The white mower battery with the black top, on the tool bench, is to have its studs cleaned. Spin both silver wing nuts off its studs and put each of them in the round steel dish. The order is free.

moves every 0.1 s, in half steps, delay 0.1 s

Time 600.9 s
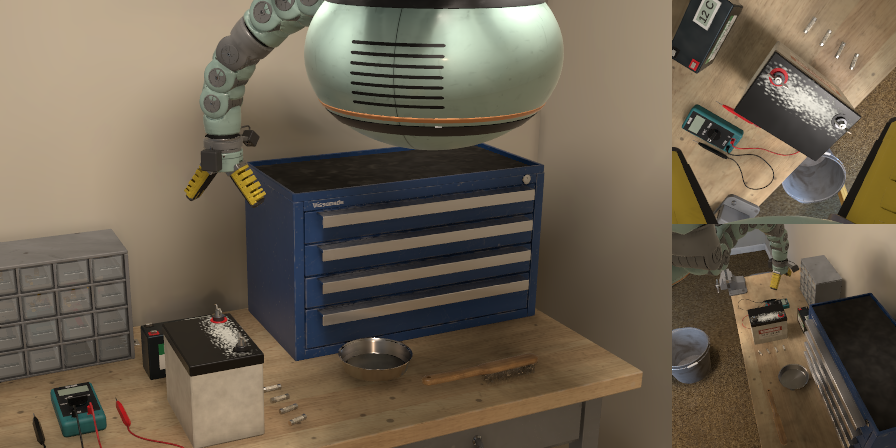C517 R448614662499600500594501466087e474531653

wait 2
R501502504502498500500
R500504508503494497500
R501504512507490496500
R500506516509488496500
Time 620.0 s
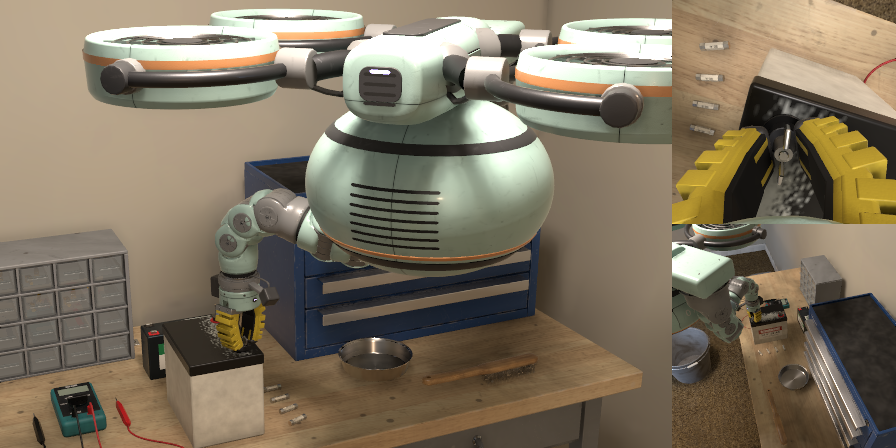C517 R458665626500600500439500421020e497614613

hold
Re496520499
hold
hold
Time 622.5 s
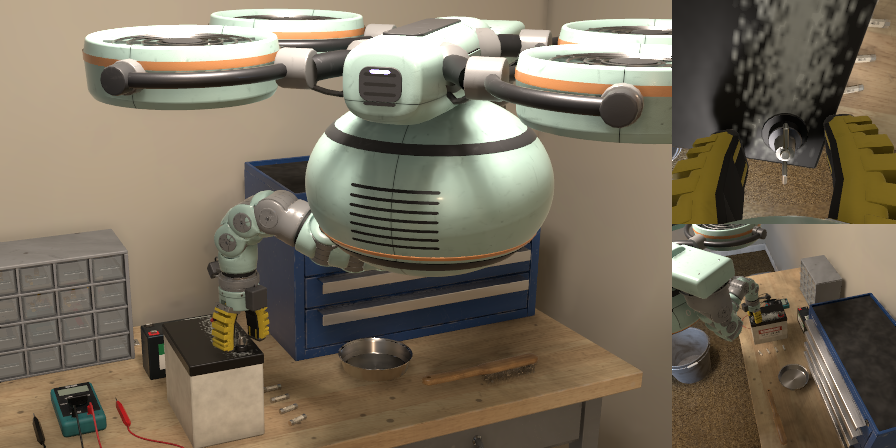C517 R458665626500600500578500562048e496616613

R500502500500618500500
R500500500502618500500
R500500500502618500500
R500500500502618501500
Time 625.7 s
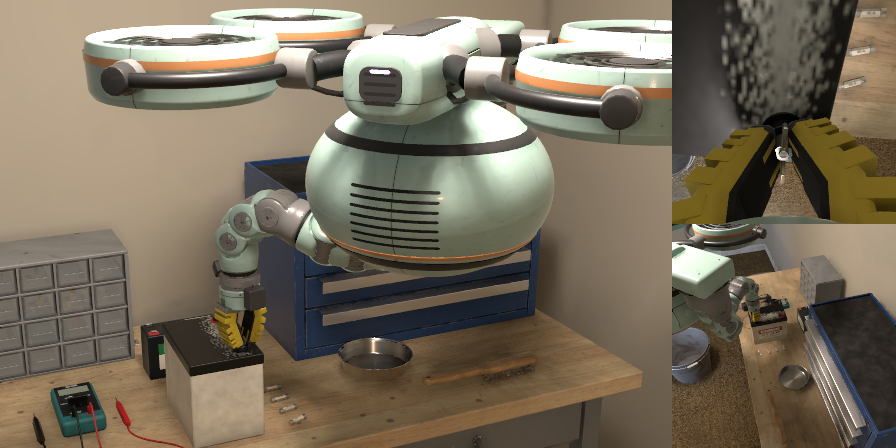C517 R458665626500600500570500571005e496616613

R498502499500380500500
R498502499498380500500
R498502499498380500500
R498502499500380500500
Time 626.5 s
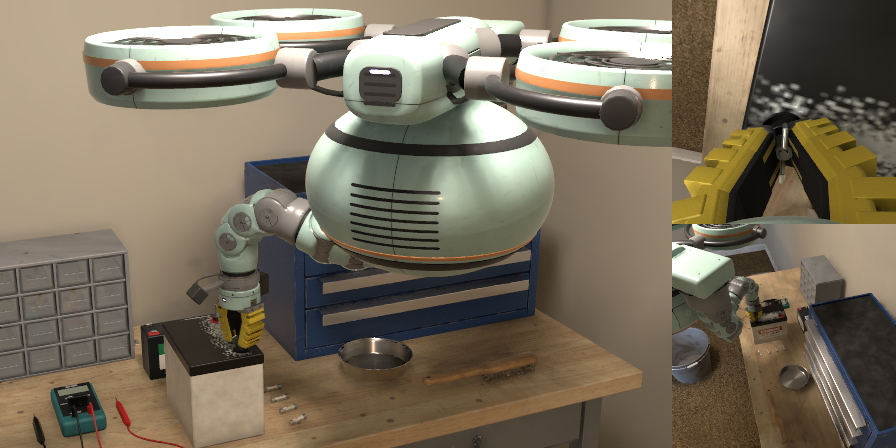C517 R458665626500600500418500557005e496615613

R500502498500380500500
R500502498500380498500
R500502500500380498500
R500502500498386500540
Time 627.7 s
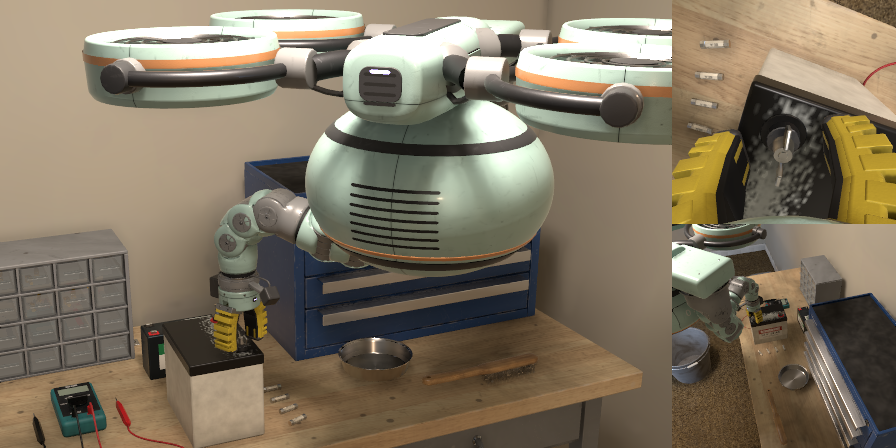C517 R458665626501600500440500420047e496615613

hold
R500500500
hold
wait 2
R500500500500544500500
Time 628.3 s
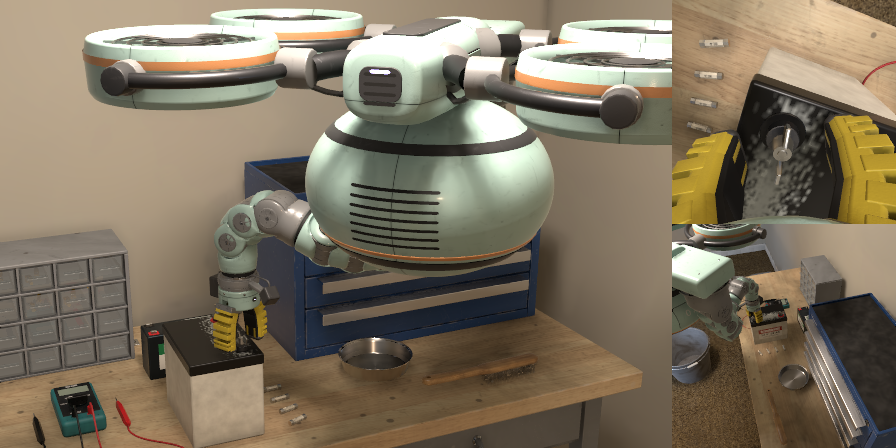C517 R458665626500600500440500420049e496616613

R500500500500588500500
R500500500500606502500
R500500500502606501500
R502500500502608500500
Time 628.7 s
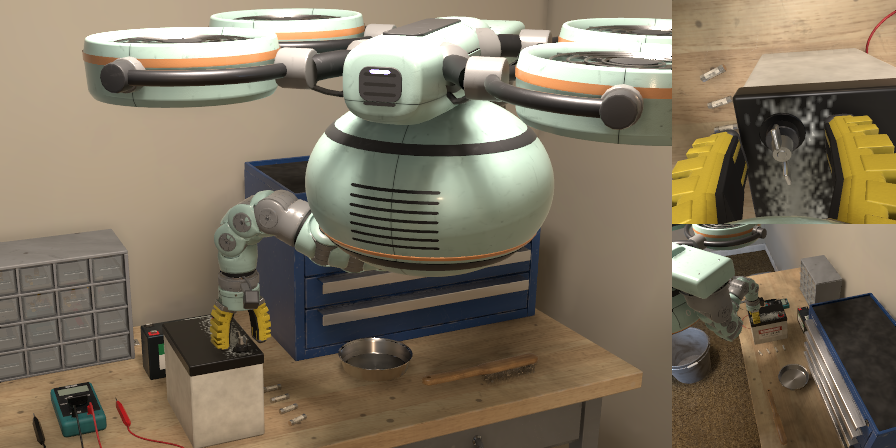C517 R458665626500600500409500460049e496616613

R500500500500608500500
R500500500500606500500
R500500500500606500500
R500500500500608500500
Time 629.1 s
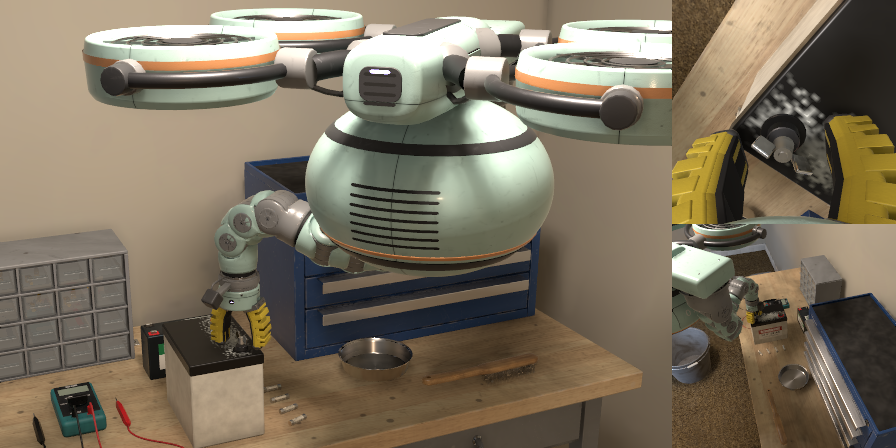C517 R458665626500600500407500536049e496616613

R500502500500608500500
R500502500500606500500
R500500500500606500500
R500500500500608500500
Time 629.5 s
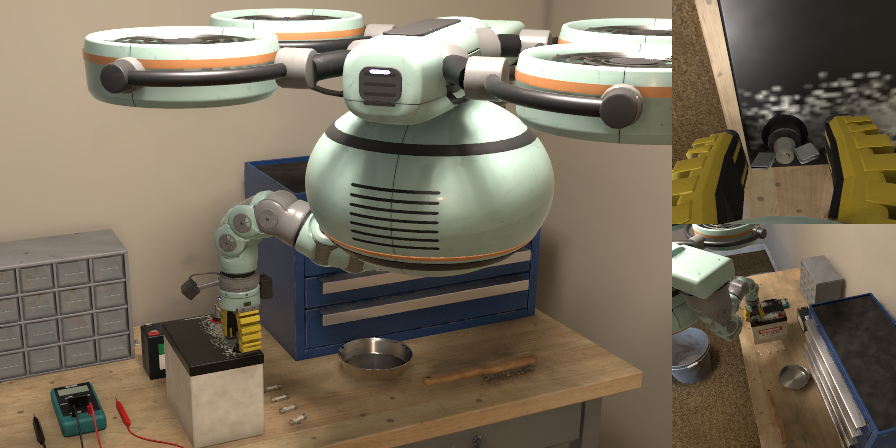C517 R458665626500600500460500592049e496616613

R500500500502604500473
R500500500502576500500
R500500500500546500460
R500500502500522500460
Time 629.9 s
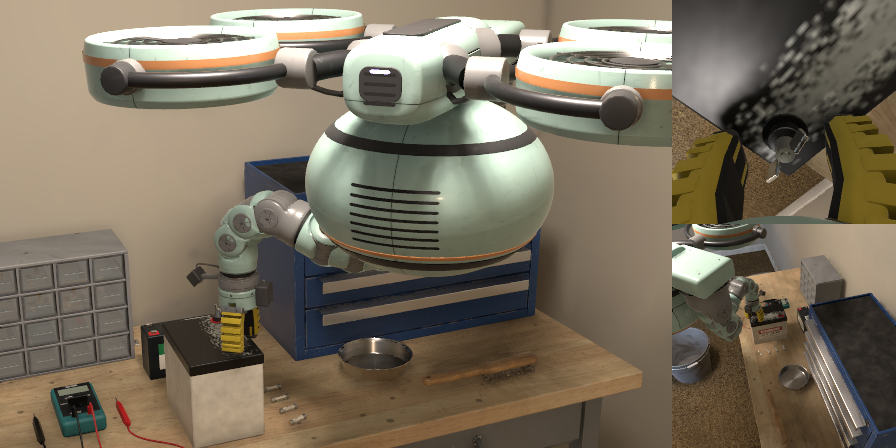C517 R458665626500600500529500596049e496616613

R500500502500508500460
R500500500500500500460
R500500498500498500461
hold
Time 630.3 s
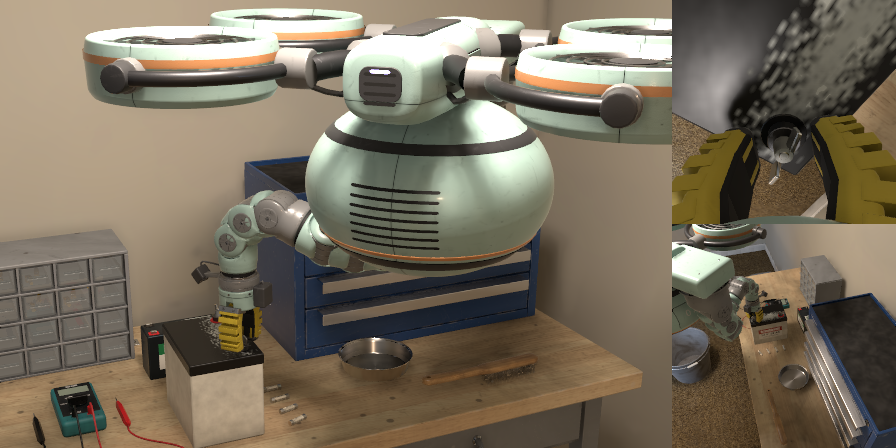C517 R458665626500600500538500592030e496616613

hold
R500500500
hold
hold
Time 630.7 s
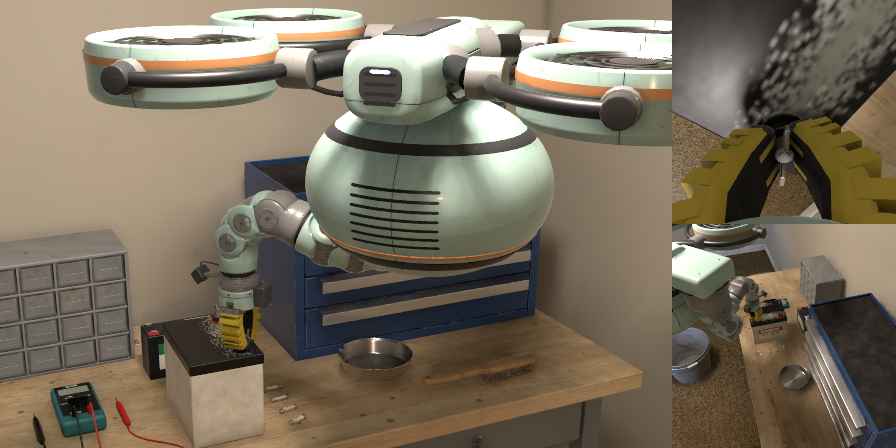C517 R458665626500600500538500593007e496616613

R500502500500492500500
R500502500500454500500
R500502500498412500500
R500502500498390500500
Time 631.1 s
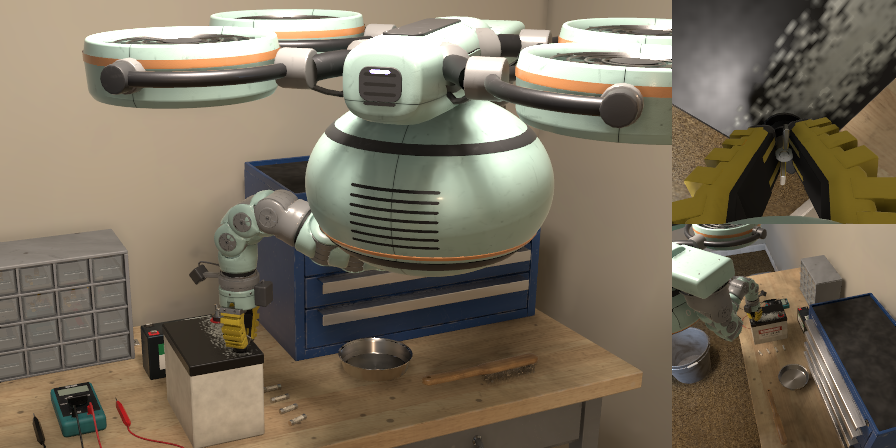C517 R458665626500600500525500597006e496616613

R500502500500384500500
R500502500500384500500
R500502500500384500500
R500502500500384500500
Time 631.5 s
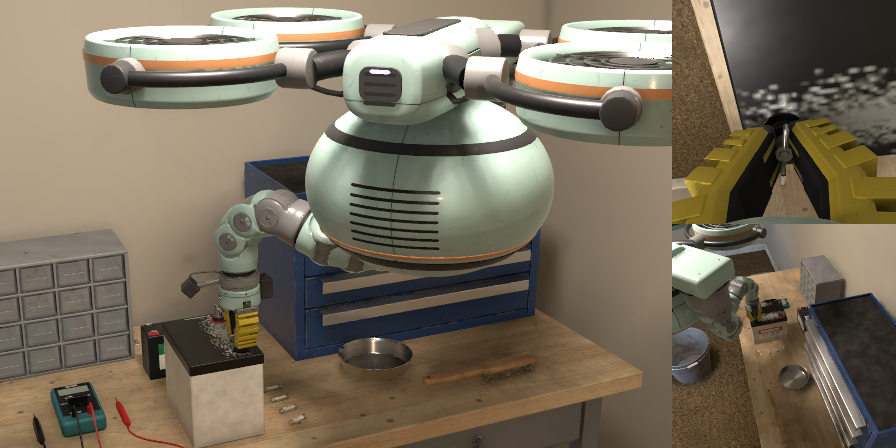C517 R458665626500600500447500584005e496616613

R500502500500384500500
R498500500498384500500
R498500500498384500500
R498500500500384500500
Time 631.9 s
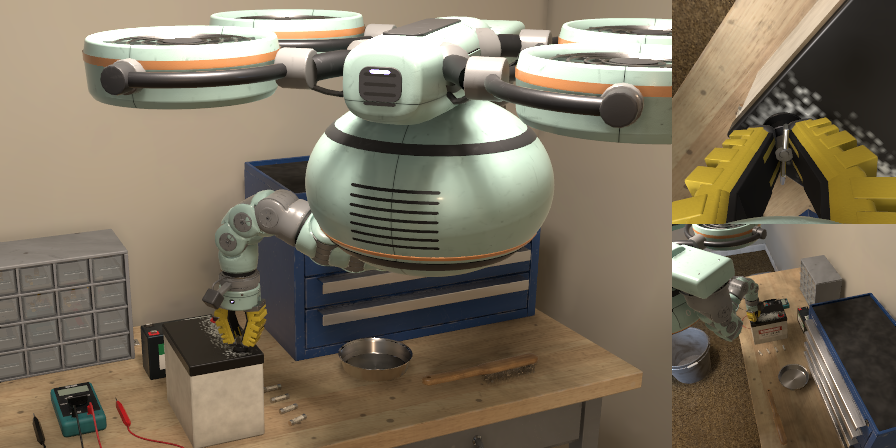C517 R458665626500600500401500516005e496616613

R498500500500386500500
R498500500500398500500
R498500500498414500500
R498498500500442500500
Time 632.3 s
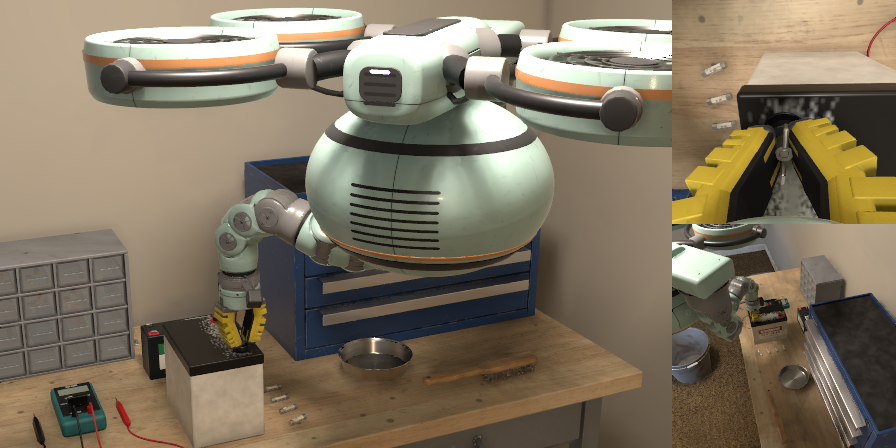C517 R458665626500600500420500440005e496616613

R500494500500468500500
hold
R500498500500496500500
hold
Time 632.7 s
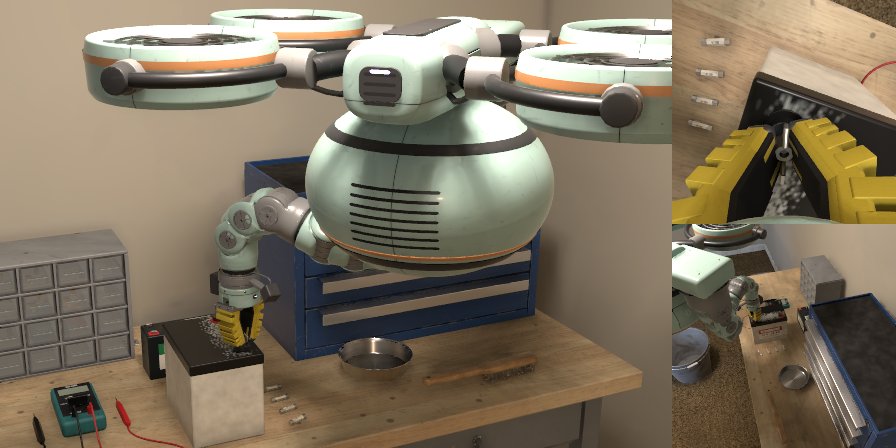C517 R458664626500600500441500420005e496615612

hold
R500498500
R500494500
R500492500
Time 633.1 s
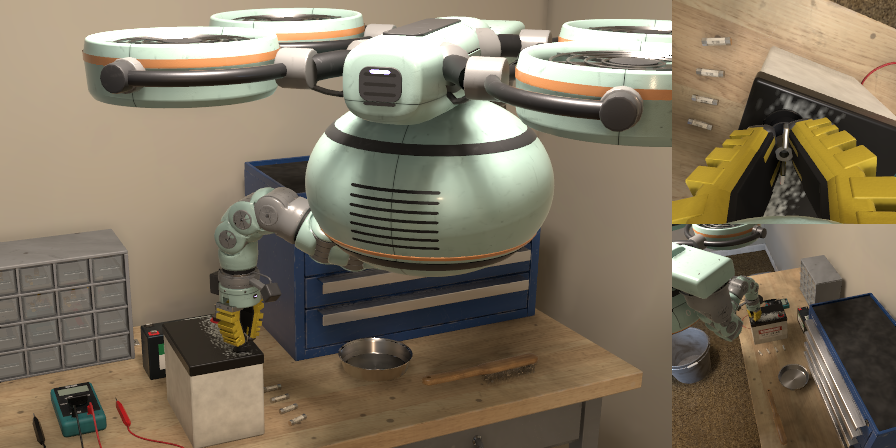C517 R458663626500600500441500419005e496615612

R500490500
R498488500
R498486500
R500484500
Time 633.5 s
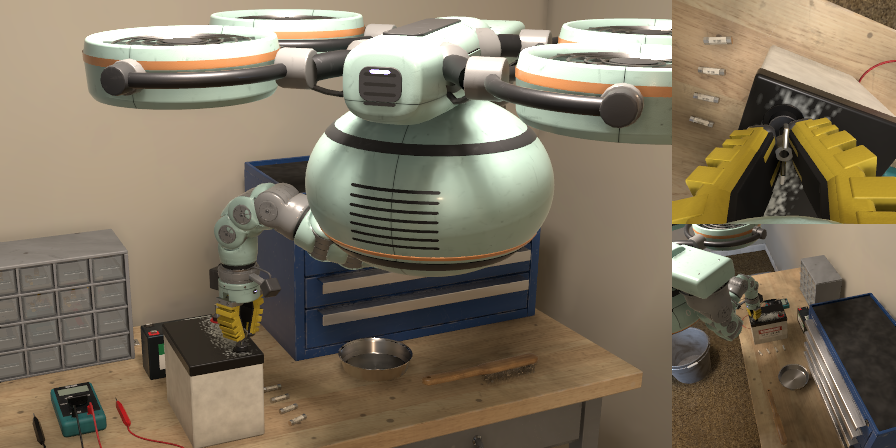C517 R458661626500600500441500419005e496614612

R500484500
R500484500
R500488500
R500494500
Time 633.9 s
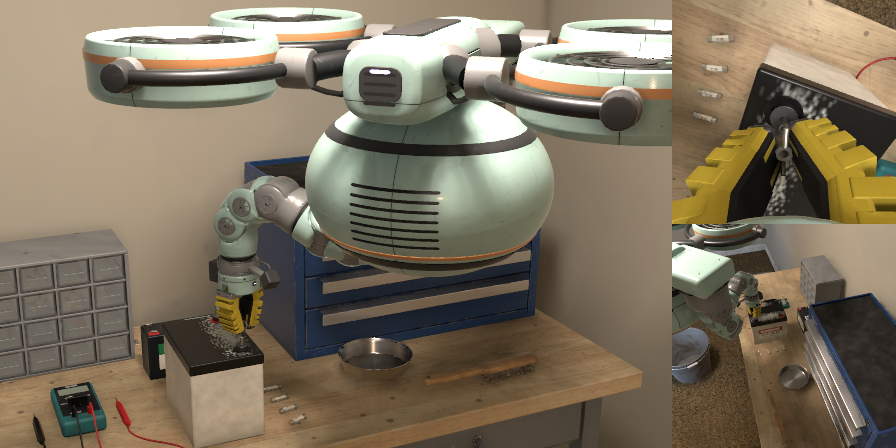C517 R458658626500600500441500419005e495612612

R500498500
hold
hold
R507502511500518500500
R518504525500538500500
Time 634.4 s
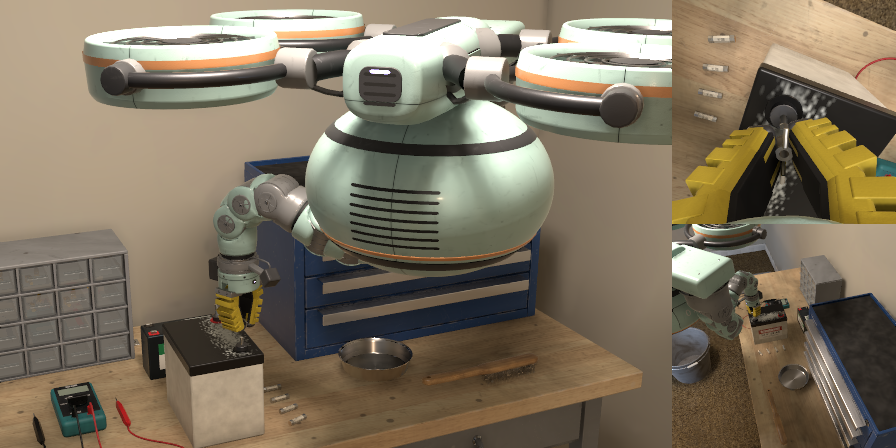C517 R458657626500600500441500419005e495611612

R533510546500566500500
R547514563500590500500
R566516579502602500500
R580514586502604500500
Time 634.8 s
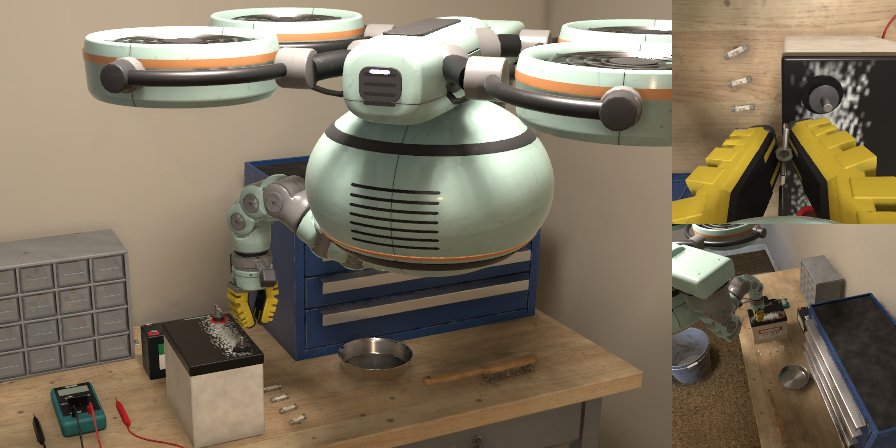C517 R464659635499600500411499454005e498613613

R588512586502606500500
R593514583501606498500
R594518579500606498500e523510536
R595526574500604498500e524514540
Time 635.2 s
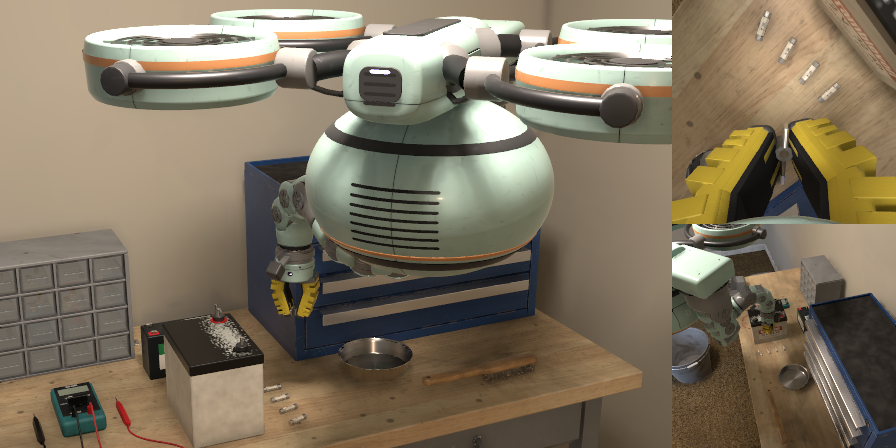C517 R483662654499600500405499530005e503617619

R596542568501596498500e526522543
R590554561501582498500
R585566556502554500500
R581572555500526502500
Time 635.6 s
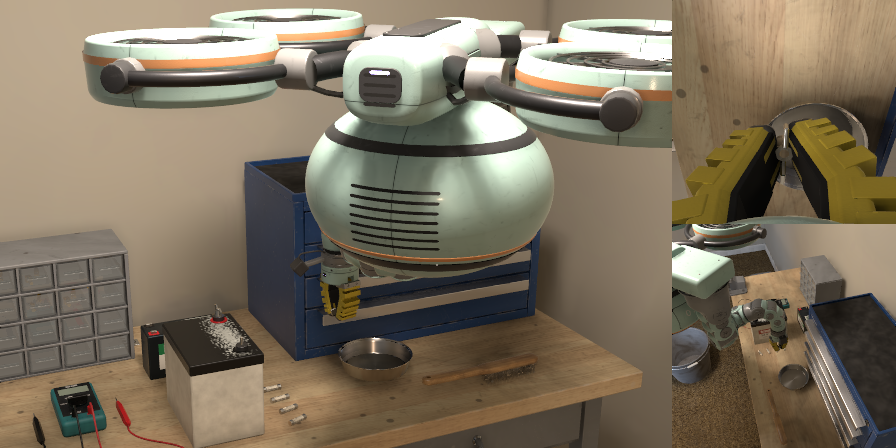C517 R503671669500600500447501585005e509621628

R573570549500508500500
R561562541
R549552534
R537540528502498501500
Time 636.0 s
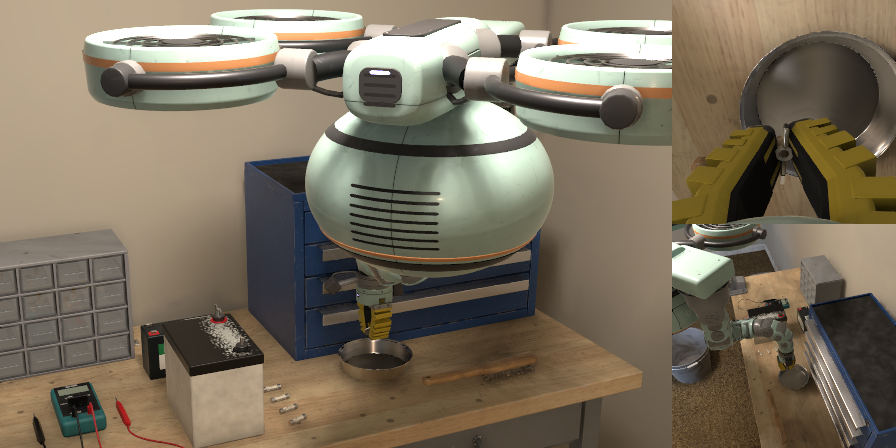C517 R519686679501600499458501591005e516630639

R525526519
R515516511
R507506504
hold
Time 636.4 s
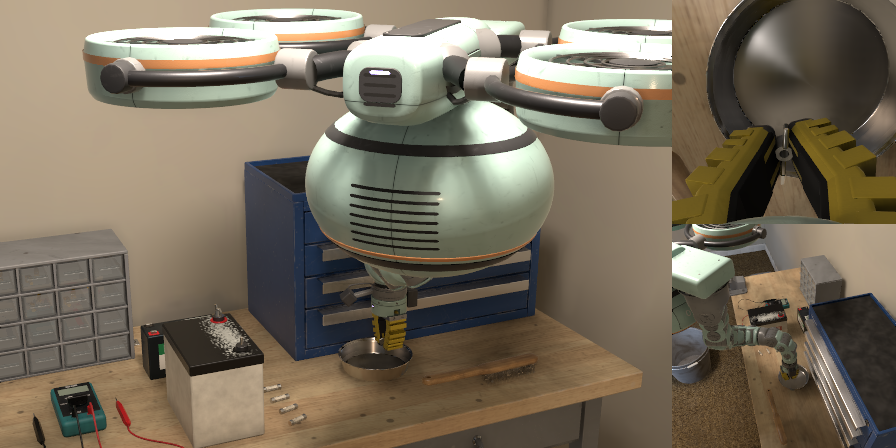C517 R525692684500600500458500591005e521635643

hold
hold
R501510506
R502520510
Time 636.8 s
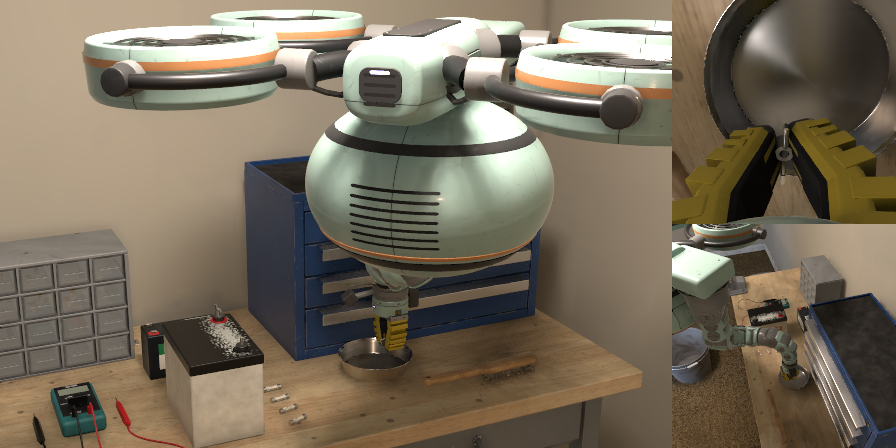C517 R525692684500600500458500591005e521635643

R502530510
R501538506
R500538502
R500530502500500502500
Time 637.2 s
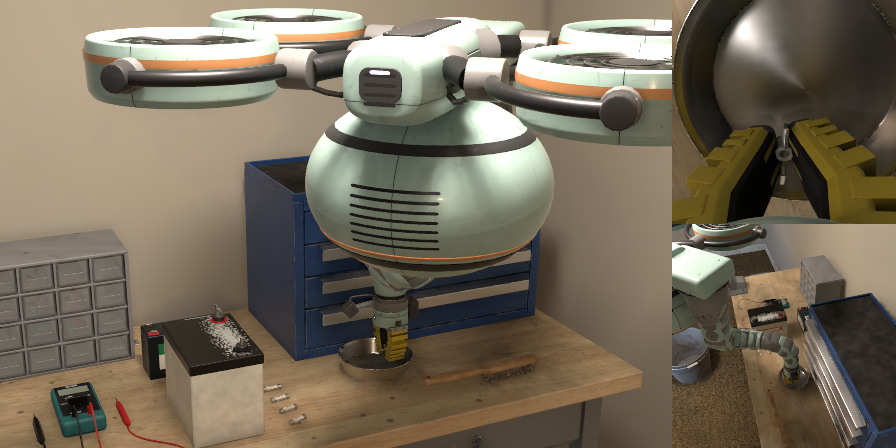C517 R526700686501600500458501591005e522638645

R500520500
R500510500500500502511
R500504500
hold
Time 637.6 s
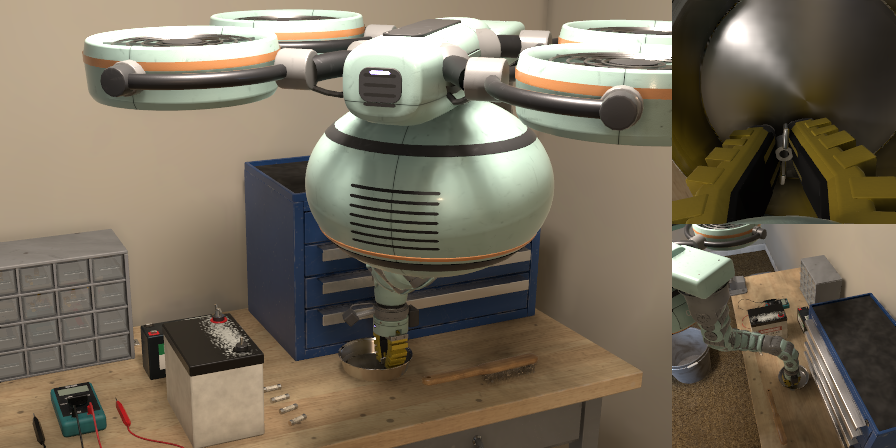C517 R525703686499600500458500591005e524640646

hold
hold
hold
hold
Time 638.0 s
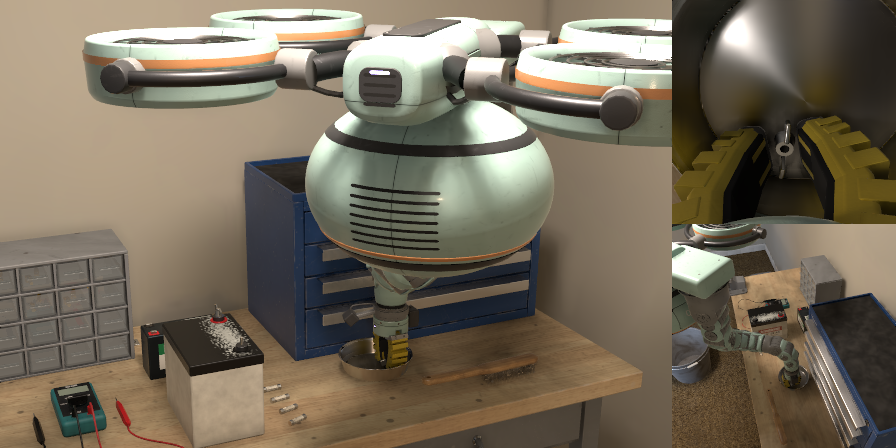C517 R525703686499600500458500591019e524640646

hold
R501488498
R501472498500500500528e488482494
R498450492500502500500
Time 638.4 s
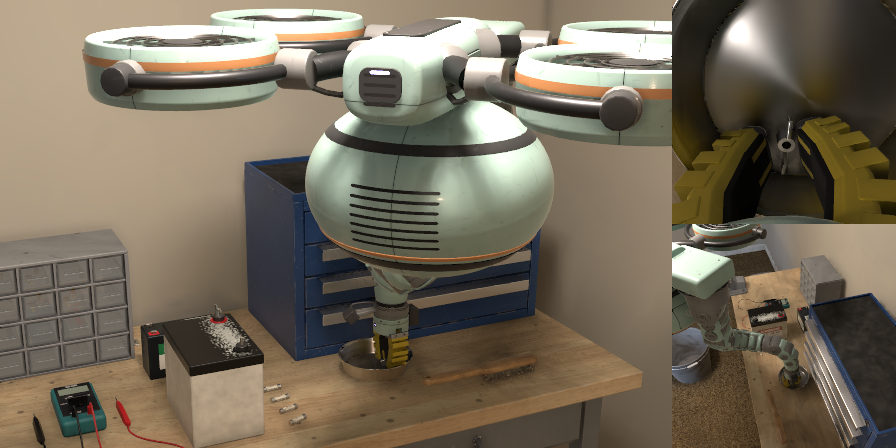C517 R526702686499600500457500590019e524640646

R488430484500506498500
R467418473500514498500
R442414462498524500500
R424420456498536500500
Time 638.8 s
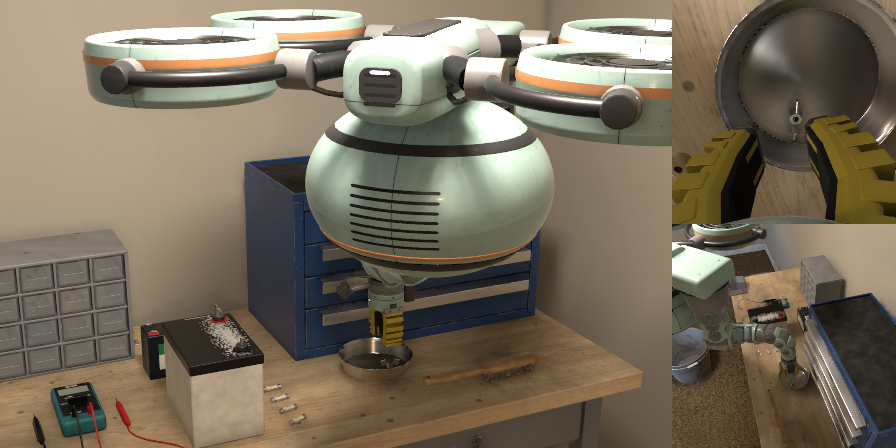C517 R521686682500600501464499593033e518632641

R413428454498546499500e457454457
R406436456500552498500e460466462
R402442459500556500500e460468470
R395450465498556500500e459468481
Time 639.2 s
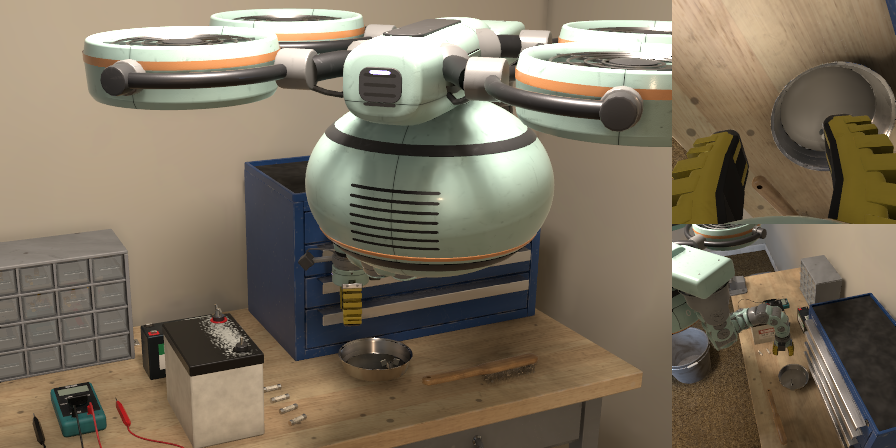C517 R503671672500600501497499600048e510622632

R388456469498558500500e455472494
R385466473500558500500
R382472476500558502500
R382478478499556502500
